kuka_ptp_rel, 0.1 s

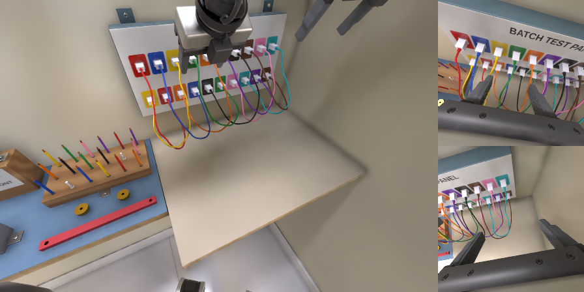R joints 122 35 -98 77 108 -76 11, 567 -140 312, 42 27 -87, 55 -84 0, 110. L joints 137 16 -117 102 -87 85 -71, 489 106 260, 56 37 -74, 54 -84 0, 71. Torso joints 371. Base. Head 9 46. Camera 120 13 396, 69 11 -71, 15 -99 0

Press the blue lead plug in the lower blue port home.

R: PTP_REL {A1 -0.01, A2 -0.01, A3 0.02, A4 0.12, A5 -0.03, A6 0.04, A7 0.14}
L: PTP_REL {A1 0.80, A2 -0.52, A3 1.72, A4 -1.08, A5 2.46, A6 1.52, A7 -0.85}
L: GRIP(103.6)
